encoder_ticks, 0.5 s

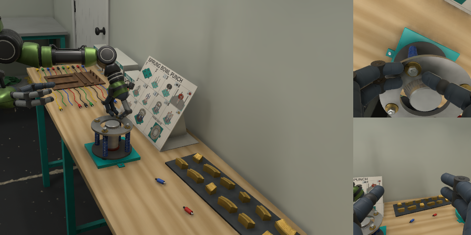R joints -63 -53 126 -116 -44 -160, 332 -176 359, 95 -26 17, -28 -96 9, 86, tips 0 -52 146, 12 51 146, -12 51 147. L joints -15 24 65 35 -69 118, 620 20 132, 0 0 -100, 34 -94 0, 24, tips 0 21 130, 12 -20 131, -12 -20 131. Torso joints 838. Base. Camera 148 -1189 783, 47 77 -44, 87 -48 9
1327,1447,3480,733,1551,223,86,0,-52,146,12,51,146,-12,51,147,1882,2326,2793,2443,1265,3385,24,0,21,130,12,-20,131,-12,-20,131,838,0,0,2048

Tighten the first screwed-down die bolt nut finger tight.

1329,1447,3479,731,1553,224,86,0,-52,146,12,51,146,-12,51,146,1844,2284,2857,2247,1418,3781,24,0,22,129,12,-20,131,-12,-20,130,838,0,0,2048
